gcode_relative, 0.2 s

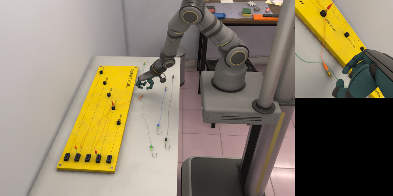R 449 -86 40, 4 -10 -99, 100 -5 5, 7, tips 14 25 90, 15 53 92, 5 37 62. Base. Camera 286 1091 935, 10 -77 -63, -99 -10 -4

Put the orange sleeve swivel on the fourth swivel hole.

G91 G1 X-3.5 Y0.7 Z-3.6 A2.2 B0.9 C-7.9 S7.7
